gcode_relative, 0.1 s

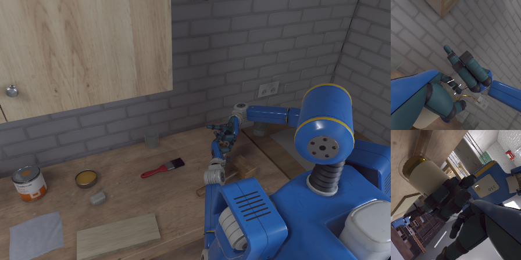R 555 41 254, 1 99 12, -99 3 -16, 28, tips 15 -8 124, 19 29 105, 4 39 70. L 571 -54 182, 28 -96 -2, -94 -27 -19, 6, tips 21 -36 122, 25 -69 125, 5 -44 106. Base. Camera -274 547 995, 72 -36 -59, -43 -90 3

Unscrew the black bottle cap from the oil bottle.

T1 G91 G1 X0.0 Y0.0 Z0.0 A0.0 B0.0 C0.0 S26.9
T2 G91 G1 X0.0 Y0.0 Z0.0 A0.0 B0.0 C0.0 S0.0
